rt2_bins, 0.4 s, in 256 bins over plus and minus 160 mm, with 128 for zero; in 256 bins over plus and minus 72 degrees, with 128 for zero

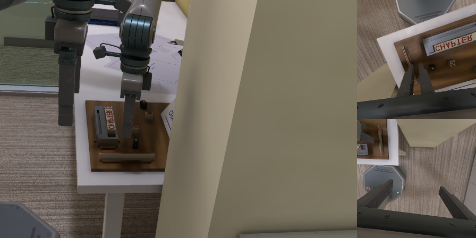R 333 -404 272, 0 0 -100, 0 -100 0, 128. L 457 -170 89, -1 1 -100, 6 100 1, 14. Camera 404 -1241 686, 15 88 -45, 99 -10 13

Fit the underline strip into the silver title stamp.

0 128 128 128 128 128 128 0 130 119 120 128 128 136 228
